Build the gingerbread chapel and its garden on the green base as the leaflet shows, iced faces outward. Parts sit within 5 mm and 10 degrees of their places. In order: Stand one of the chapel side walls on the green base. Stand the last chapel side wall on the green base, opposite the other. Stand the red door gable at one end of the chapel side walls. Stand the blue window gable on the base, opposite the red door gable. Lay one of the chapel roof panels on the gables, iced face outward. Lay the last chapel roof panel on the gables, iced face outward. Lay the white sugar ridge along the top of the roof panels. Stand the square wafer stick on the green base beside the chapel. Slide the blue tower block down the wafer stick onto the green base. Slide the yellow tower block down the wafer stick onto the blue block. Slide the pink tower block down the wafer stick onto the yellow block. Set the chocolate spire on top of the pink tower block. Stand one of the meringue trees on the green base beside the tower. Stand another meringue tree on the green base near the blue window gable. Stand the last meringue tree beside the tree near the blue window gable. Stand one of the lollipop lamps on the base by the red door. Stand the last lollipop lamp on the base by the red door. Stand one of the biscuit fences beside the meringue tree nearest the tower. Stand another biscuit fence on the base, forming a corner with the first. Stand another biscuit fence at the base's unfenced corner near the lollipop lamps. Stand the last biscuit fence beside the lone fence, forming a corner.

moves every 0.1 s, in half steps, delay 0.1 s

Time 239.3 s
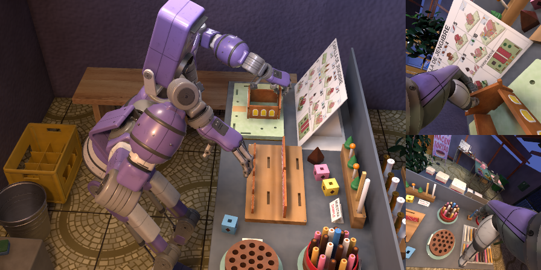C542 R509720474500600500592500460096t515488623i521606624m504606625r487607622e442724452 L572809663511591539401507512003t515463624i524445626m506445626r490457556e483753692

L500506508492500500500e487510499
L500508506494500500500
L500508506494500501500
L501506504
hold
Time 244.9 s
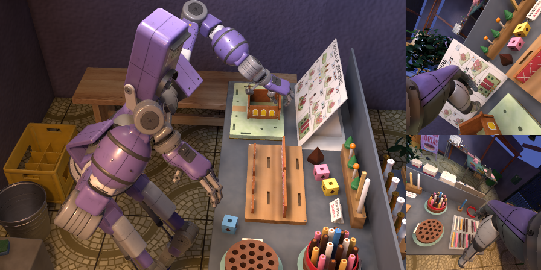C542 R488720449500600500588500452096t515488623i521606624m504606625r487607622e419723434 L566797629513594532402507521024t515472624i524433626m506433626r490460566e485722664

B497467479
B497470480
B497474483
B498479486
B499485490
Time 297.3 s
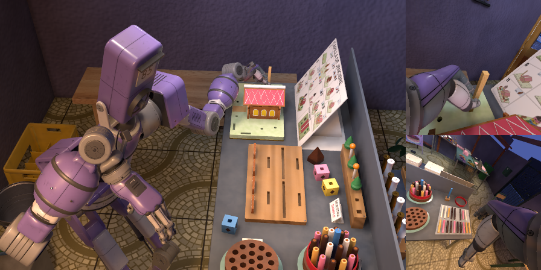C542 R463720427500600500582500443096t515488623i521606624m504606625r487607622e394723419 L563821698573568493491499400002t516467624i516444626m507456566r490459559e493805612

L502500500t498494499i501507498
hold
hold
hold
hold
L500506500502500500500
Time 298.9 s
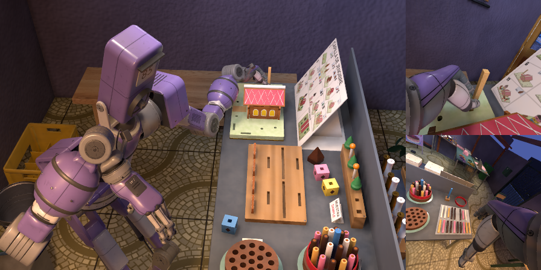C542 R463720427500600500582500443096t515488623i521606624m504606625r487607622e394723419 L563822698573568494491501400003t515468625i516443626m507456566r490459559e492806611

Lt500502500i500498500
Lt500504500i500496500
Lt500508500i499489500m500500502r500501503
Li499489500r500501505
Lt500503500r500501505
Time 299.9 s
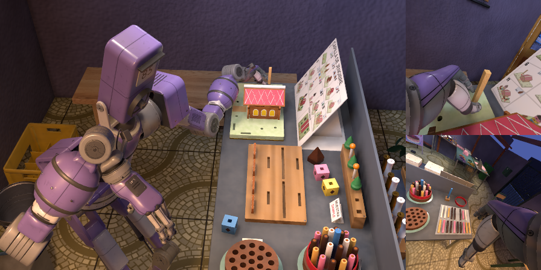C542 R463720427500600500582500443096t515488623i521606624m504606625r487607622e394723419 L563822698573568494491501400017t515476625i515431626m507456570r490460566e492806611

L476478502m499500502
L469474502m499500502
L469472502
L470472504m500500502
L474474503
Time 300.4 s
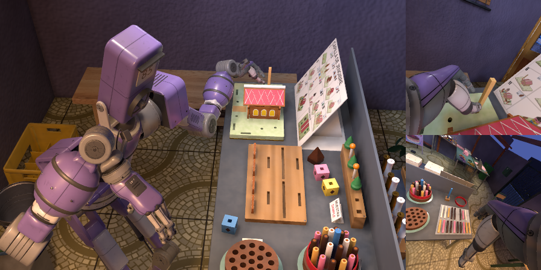C542 R463720427500600500582500443096t515488623i521606624m504606625r487607622e394723419 L556816699573568494491501400017t515475625i515430626m506456572r490460566e490807611

L484486502
L496496501m500500501
hold
hold
B500501500
B498504500
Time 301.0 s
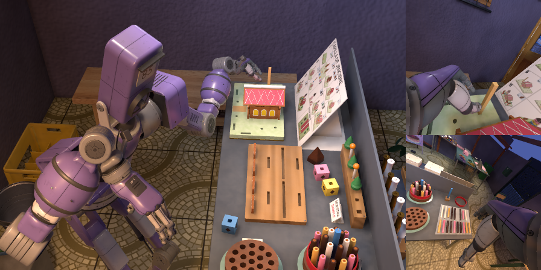C542 R464720427500600500582500443096t515488623i521606624m504606625r487607622e394723419 L553813699573568494491501400017t515475625i515430626m506456574r490460566e489807612

B495509500
B491515500
B488522500
B486527500
B484530500
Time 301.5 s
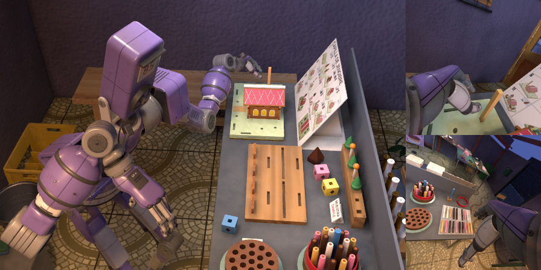C542 R464720434500600500582500443096t515488623i521606624m504606625r487607622e394723426 L554813706573568494491501400017t515475625i515430626m506456574r490460566e490807619

B483533500
B482534500
B481535500
B481535500
B482534500
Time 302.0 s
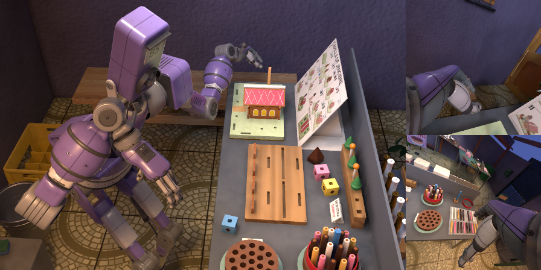C542 R467720455500600500582500443096t515488623i521606624m504606625r487607622e397723446 L556813726573568494491501400017t515475625i515430626m506456574r490460566e492807639

B483531500
B485528500
B488523500
B490518500
B493513500
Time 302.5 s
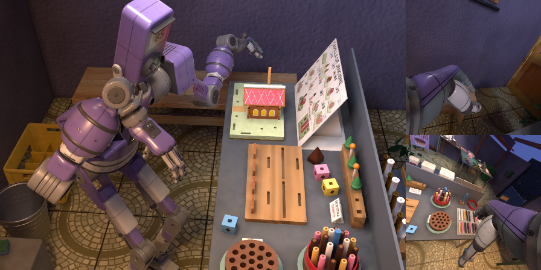C542 R469720473500600500582500443096t515488623i521606624m504606625r487607622e399723464 L558813745573568494491501400017t515475625i515430626m506456574r490460566e494807658

B496508500
hold
hold
hold
hold
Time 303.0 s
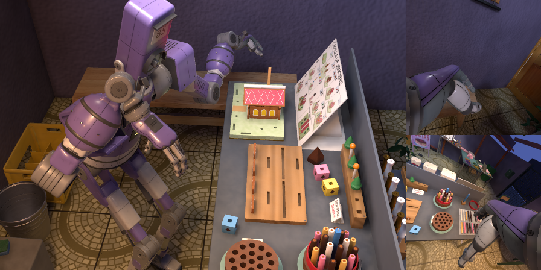C542 R469720477500600500582500443096t515488623i521606624m504606625r487607622e399723468 L559813749573568494491501400017t515475625i515430626m506456574r490460566e495807662

hold
hold
hold
L495488474t500501500i500500499
L490476447500502500500t500507500i500494500
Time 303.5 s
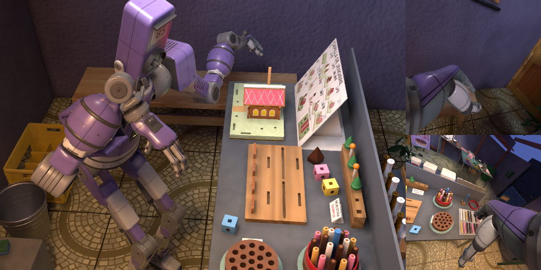C542 R469720477500600500582500443096t515488623i521606624m504606625r487607622e399723468 L559813749573568494491501400017t515475625i515430626m506456574r490460566e494807662

L485468419500510502500t500512500i500488500
L482462397500516502500t500513500i500487500
L481460385499524502500
L482462383499534504500
L482466383501544504500
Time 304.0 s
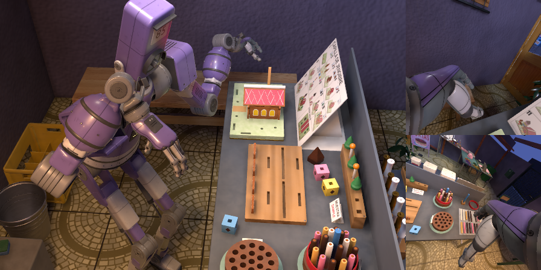C542 R469720477500600500582500443096t515488623i521606624m504606625r487607622e399723468 L555804726571569487481501402037t515488625i515418625m506456574r490460566e491814651

L482468383501550504500
L481472385501556506500
L483476387502560508500e472502518
L484478390501560506500e444500537
L484480390503560505500e419494556
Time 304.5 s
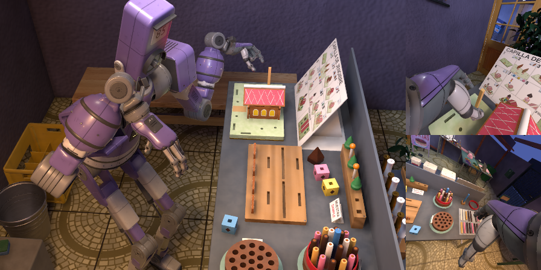C542 R469720477500600500582500443096t515488623i521606624m504606625r487607622e399723468 L550796694556573460440502420039t515490625i515417625m506456574r490460566e484817650

L483484387503560505500e411484564
L483486387503560505500e418472567
L485488386503560503500e448472553
L487490384502560501500e474474542
L486492382504560501500e491476535
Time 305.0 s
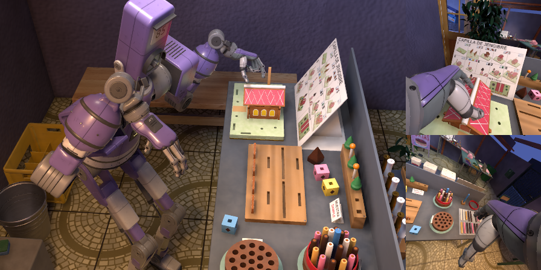C542 R469720477500600500582500443096t515488623i521606624m504606625r487607622e399723468 L544792663525577441408501462039t515490625i515417625m506456574r490460566e465813665

L485496384504558501500
L485498384504558501500
L486500382506558500500
L486502380506558499500
L484504382504558499500
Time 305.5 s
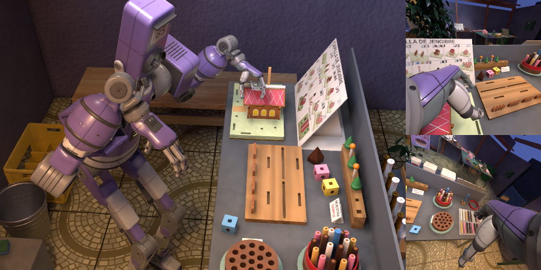C542 R469720477500600500582500443096t515488623i521606624m504606625r487607622e399723468 L539791631491581442401500515039t515490625i515417625m506456574r490460566e469808671

L484506380503558497500
L484508380505558497500e577482495
L484510380505558497500e585480486
L484512380503558495500e590474481
L482516381503558495500e593474468
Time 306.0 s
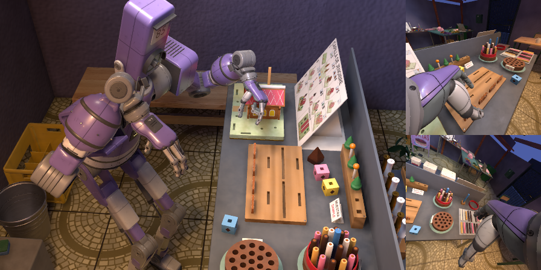C542 R469720477500600500582500443096t515488623i521606624m504606625r487607622e399723468 L534794600465584459423500564039t515490625i515417625m506456574r490460566e489803671

L482520381503558495500e596480448
L481522379500556494500e590490423
L482524381500556494500e577500400
L482526383500556494500e563506383
L479532379500556492500e553508369
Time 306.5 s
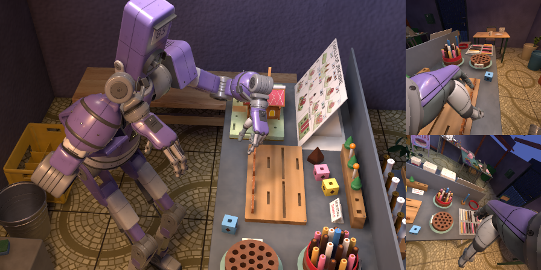C542 R469720477500600500582500443096t515488623i521606624m504606625r487607622e399723468 L528799570453587484466499594039t515490625i515417625m506456574r490460566e513798654

L477536380500554492500
L477538378499552494500
L477542378499544494500
L476548382499536494500
L476554382497528495500
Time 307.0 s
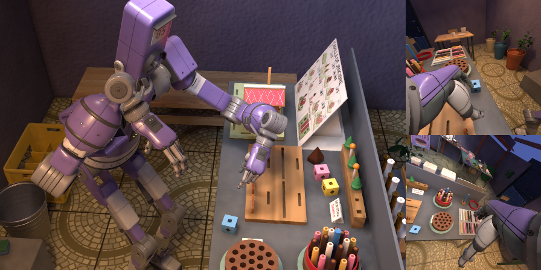C542 R469720477500600500582500443096t515488623i521606624m504606625r487607622e399723468 L523809538456589507514499599039t515490625i515417625m506456574r490460566e523799619

L476556391497518497500
L478554415499510496500
L483546442499504496500
L490528470
hold
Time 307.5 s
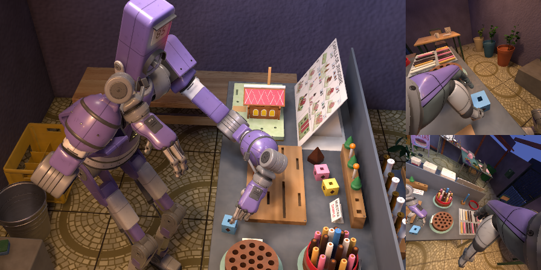C542 R469720477500600500582500443096t515488623i521606624m504606625r487607622e399723468 L516824513460590514531499595039t515490625i515417625m506456574r490460566e518796594

hold
hold
hold
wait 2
L501500498
hold
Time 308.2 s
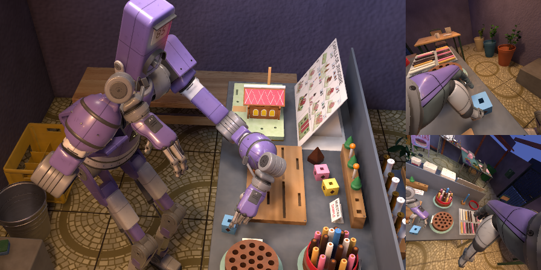C542 R469720477500600500582500443096t515488623i521606624m504606625r487607622e399723468 L516824512460591513530500595039t515490625i515417625m506456574r490460566e518796594

L500500500
hold
L498504500
L495516503
L487530507500500502500t500497500i500503500
L486534508t500495500i500505500
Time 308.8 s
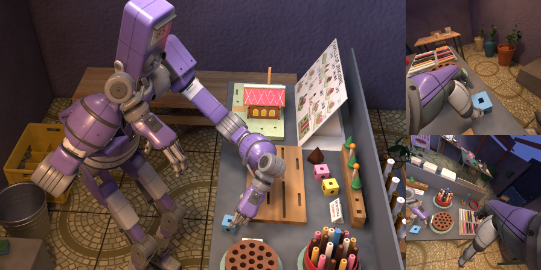C542 R469720477500600500582500443096t515488623i521606624m504606625r487607622e399723468 L516826512460591513530500595039t515490625i515417625m506456574r490460566e518797594

L487532505t500495500
L491522504t500496500i500505500
L497510503t500497500i500505500
L500504500t500496500i500505500
L500502500t500496500i500505500
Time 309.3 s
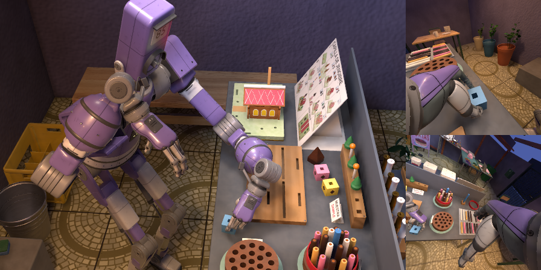C542 R469720477500600500582500443096t515488623i521606624m504606625r487607622e399723468 L513832514459590513530500595029t515484625i515423625m506456574r490460566e515800597

Lt500499500i500501500
Lt500495499i500505499m500500499r500500499
Lt501490498i501510498m500500497r500500497
Lt501487498i501513498
L500498500m500500497r500500497
L500484500t501487498i501513498m500500497r500500497
L503470505m500500497
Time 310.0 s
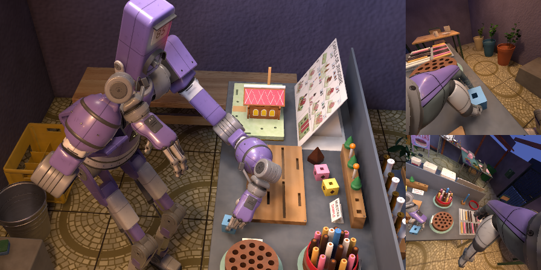C542 R469720477500600500582500443096t515488623i521606624m504606625r487607622e399723468 L513832514459590513530500595025t515481624i515427625m506456571r490460563e515800597

L515460519m500500497r500500497
L525452533498498500500m500500497r500499497
L535448547498494500500
L539448556500492500500t500487498m500500497r500499498
L541448562502490501500
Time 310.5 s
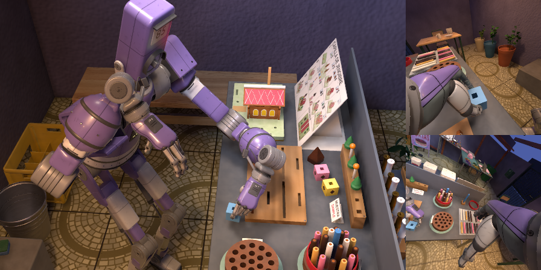C542 R469720477500600500582500443096t515488623i521606624m504606625r487607622e399723468 L518821520459591511528501596025t515481624i515427625m506456567r490459558e519799602

L542452566500486502500m500500497r500499498
L542454568500482500500
L540458568500480500500
L541458572500476502500
L539460572500474502500
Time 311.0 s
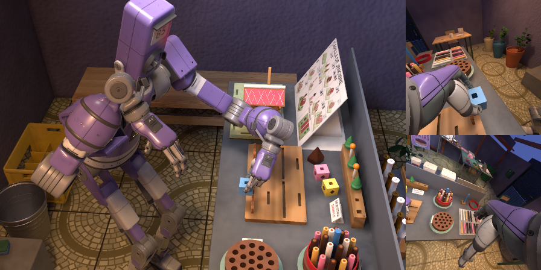C542 R469720477500600500582500443096t515488623i521606624m504606625r487607622e399723468 L529808538458591505514501599025t514481624i515427625m506456563r490458556e524796618

L540462574502474500500
L537464573502474500500
L538466577500472502500
L536470575500474502500
L537470579500474500500
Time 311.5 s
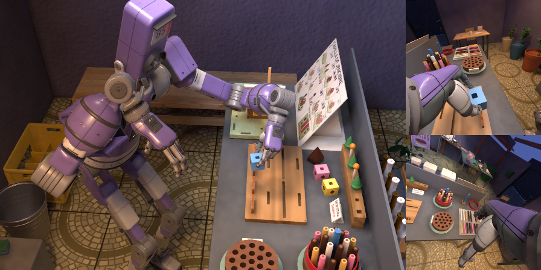C542 R469720477500600500582500443096t515488623i521606624m504606625r487607622e399723468 L540798558458591495488500599024t514481624i515427625m506456563r490458556e525793637

L535470578500474500500
L533472578500472500500
L533476578500472502500
L533478580502474501500e478484557
L532478583502474500500e474484552
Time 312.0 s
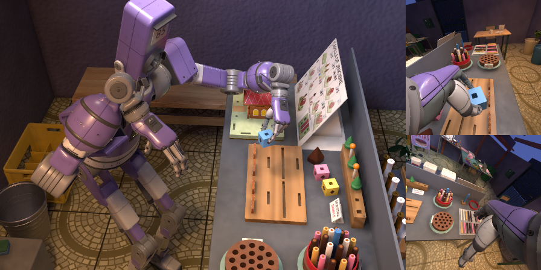C542 R469720477500600500582500443096t515488623i521606624m504606625r487607622e399723468 L549791579461590484463501593024t514481624i515427625m506456563r490458556e520788656

L530478583500474500500e472486551
L528480586500472500500e471490547
L528484584502474500500e472496536
L528484586502472500500
L526486584502474501500
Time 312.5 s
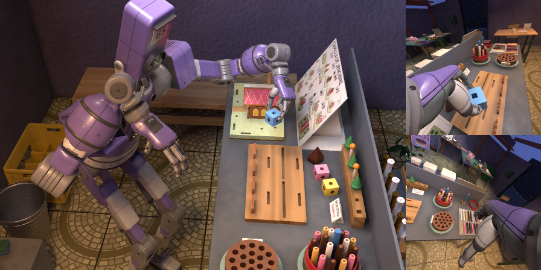C542 R469720477500600500582500443096t515488623i521606624m504606625r487607622e399723468 L558785601466590474440501580024t514481624i515427625m506456563r490458556e513786669

L524490587502474501500
L523490589500472500500
L521492588500472500500
L521494588502472501500
L519496588502474501500e475490525
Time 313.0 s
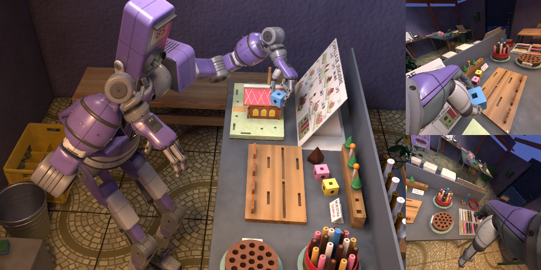C542 R469720477500600500582500443096t515488623i521606624m504606625r487607622e399723468 L564781625474590466421501562024t514481624i515427625m506456563r490458556e506787675

L519498588502474500500e474490525
L517500589502474500500
L515502589500472500500
L513502590500472500500
L511504590502474501500
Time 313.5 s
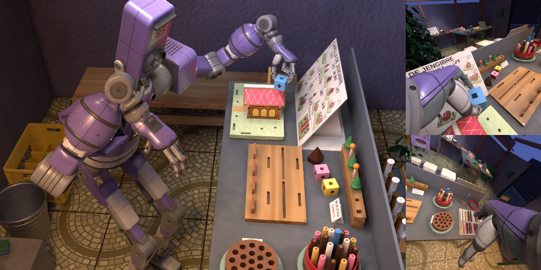C542 R469720477500600500582500443096t515488623i521606624m504606625r487607622e399723468 L570781651484590460407501537024t514481624i515427625m506456563r490458556e499786680

L510506588502476501500
L508508589502478500500
L506512587502480500500
L505514590502482500500t502487498m500499500r500499500
L504516588500486500500
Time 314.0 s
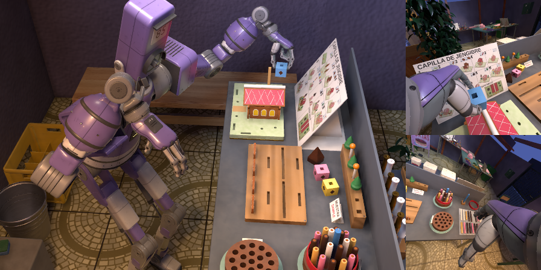C542 R469720477500600500582500443096t515488623i521606624m504606625r487607622e399723468 L572782673492590458402500519024t514481624i515427625m506456563r490458556e497784682

L503518582500492502500
L501520574502494501500
L497524561
L496522542
L499514521
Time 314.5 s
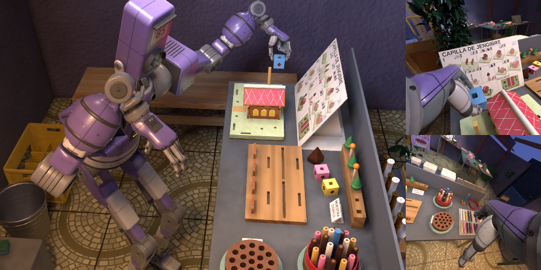C542 R469720477500600500582500443096t515488623i521606624m504606625r487607622e399723468 L572787694495590457401500511025t515481624i515427625m506455563r490457556e497780684

hold
hold
hold
L482504503500500498500
L465506507
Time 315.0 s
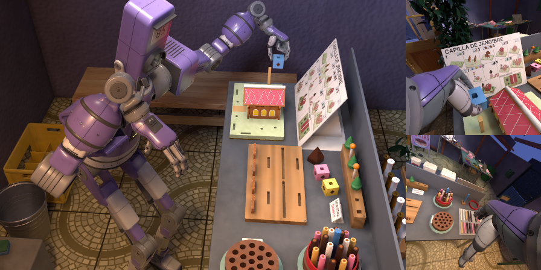C542 R469720477500600500582500443096t515488623i521606624m504606625r487607622e399723468 L572789697495591458401500511025t515481624i515427625m506455563r490457556e497779685

L461512508500500498500
L465514507e470518504
L480512503e473508509
L494506501e486500508
L500506500e495498503
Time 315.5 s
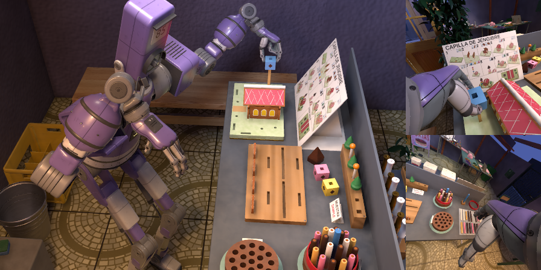C542 R469720477500600500582500443096t515488623i521606624m504606625r487607622e399723468 L564792698497591458401502511025t515481624i515427625m506455563r490457556e490784685

L500504500
L500504500
hold
hold
hold
L500506500
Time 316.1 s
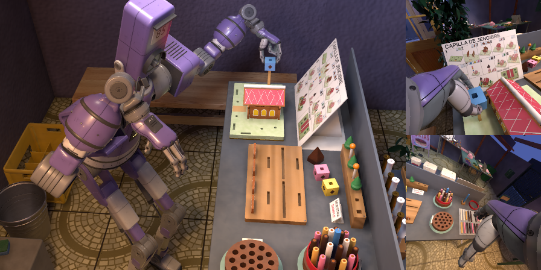C542 R469720477500600500582500443096t515488623i521606624m504606625r487607622e399723468 L564793698497591458401501511025t515481624i515427625m506455563r490457556e489784686

L500514500
L500530500
L500542500
L500550500
L500554498
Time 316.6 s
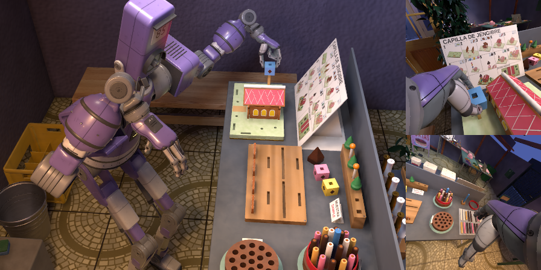C542 R469720477500600500582500443096t515488623i521606624m504606625r487607622e399723468 L564800698496591458401501511025t515481624i515427625m506455563r490457556e488787684

L500556498
L500556500
L502554500
L500556500
L500554500
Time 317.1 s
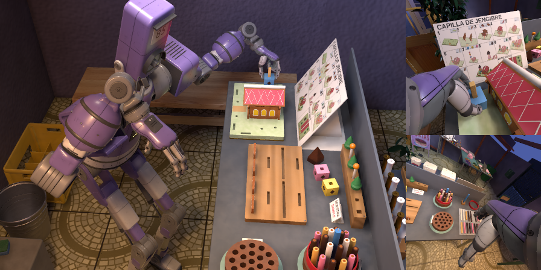C542 R469720477500600500582500443096t515488623i521606624m504606625r487607622e399723468 L564815698496590457401501511025t515481624i515427625m506455563r490457556e486792681

L500552500
L500538500
L500526500t500487498i502513497
L500512500
L500504500
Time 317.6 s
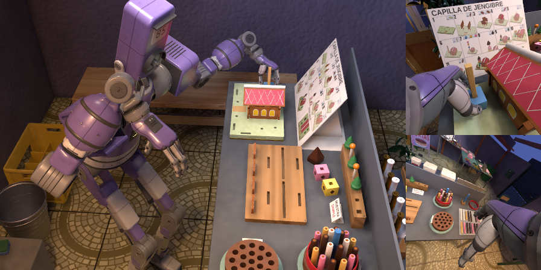C542 R469720477500600500582500443096t515488623i521606624m504606625r487607622e399723468 L564826698496590458401501511025t515481624i515427625m506455563r490457556e485796679

hold
hold
L500498500t500493499i500506499
Lt501500500i500500501
L500498500t500501500i500499500
Lt500502500i500499500
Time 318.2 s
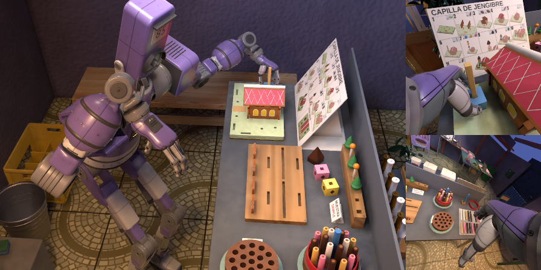C542 R469720477500600500582500443096t515488623i521606624m504606625r487607622e399723468 L564826698496591458401501511026t514482624i515426626m506455563r490457556e485796679

Lt500502500i500499499
Lt500502500i500498500
Lt500507500i500492500m500501504r500502504
Lt500506500m500500506r500501505
Lm500500506r500501505
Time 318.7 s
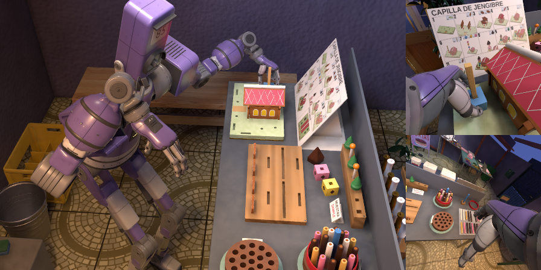C542 R469720477500600500582500443096t515488623i521606624m504606625r487607622e399723468 L564826698497591458401501511032t514486625i515422625m506455564r490457557e485796679

Lm500500506r500501505
L500496502t501500500m500501505r500501505
L501480510m500501504r500501504
L501462518
L501448520m500500501
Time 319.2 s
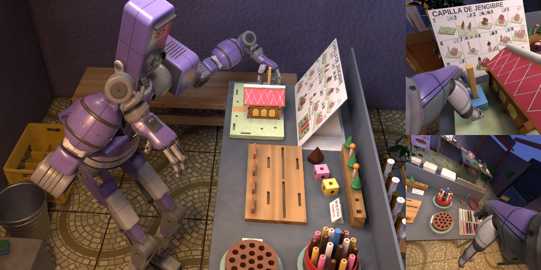C542 R469720477500600500582500443096t515488623i521606624m504606625r487607622e399723468 L564824699497591458401501511038t515490625i515417625m506456573r490459565e486795680

L503436520
L502410516
L501390512
L500392506
L500410502
